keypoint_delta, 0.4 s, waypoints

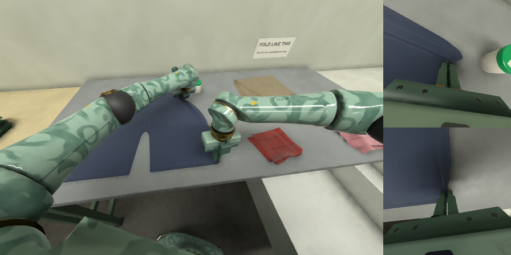R 92 422 230, 2 100 -9, 98 0 22, 5. L -61 419 599, -22 83 52, 92 0 39, 4. Base. Head 14 49. Camera 1277, 0 75 66, 100 0 0

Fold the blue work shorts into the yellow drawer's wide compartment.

R498497501506499498496499496 L498500502502503498494502494 B500500500 E499500
